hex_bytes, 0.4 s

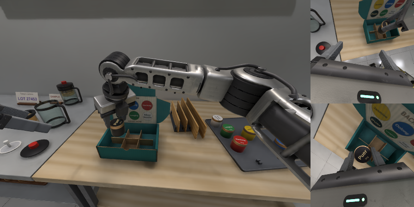R -141 257 333, -24 94 25, 72 0 69, 51. L -312 180 233, 29 77 57, 89 0 -46, 110. Base. Camera 417, 0 49 87, 100 0 0

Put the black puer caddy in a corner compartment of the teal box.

8657348FE80C7F17DD904800800800800800800000800800800
